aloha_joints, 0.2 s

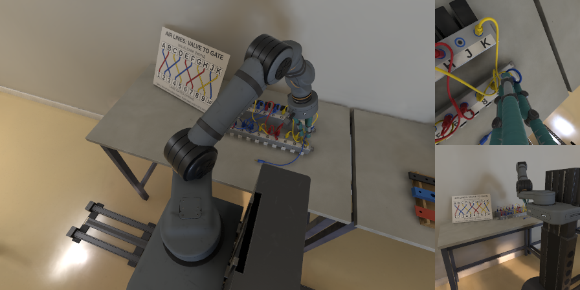R joints 69 51 50 83 -40 41 -31, -208 -545 97, -37 -7 -93, -90 -21 37, 17. Torso joints 834. Base. Camera -36 101 797, 19 -54 -82, -95 -32 0
[1.197, 0.894, 0.880, 1.454, -0.698, 0.715, -0.533, 0.14, 0.834, 0.000, 0.000, 0.000]

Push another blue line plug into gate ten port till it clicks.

[1.209, 0.856, 0.924, 1.358, -0.730, 0.847, -0.419, 0.00, 0.834, 0.000, 0.000, 0.000]
